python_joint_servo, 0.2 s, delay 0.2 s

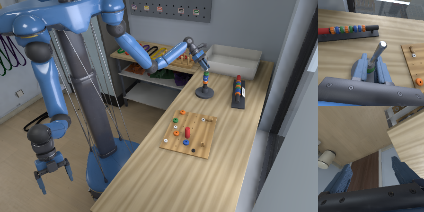R joints 23 20 110 0 -108 -23, 548 -417 241, 35 -15 -93, 3 99 -15, 94. L joints 77 26 90 39 -91 126, 345 733 233, 69 17 -71, 24 -97 0, 20. Torso joints 716. Base. Camera 1205 -366 1003, -62 47 -63, 64 77 -6
right.servo_j([0.408, 0.349, 1.923, 0.002, -1.885, -0.405])
right.gripper.move(0.094)
left.servo_j([1.343, 0.447, 1.566, 0.686, -1.586, 2.206])
left.gripper.move(0.020)
torso.move(0.716)
base.move(0.000, 0.000, 0.000)

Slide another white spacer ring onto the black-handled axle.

left.servo_j([1.343, 0.429, 1.522, 0.687, -1.538, 2.167])
left.gripper.move(0.034)
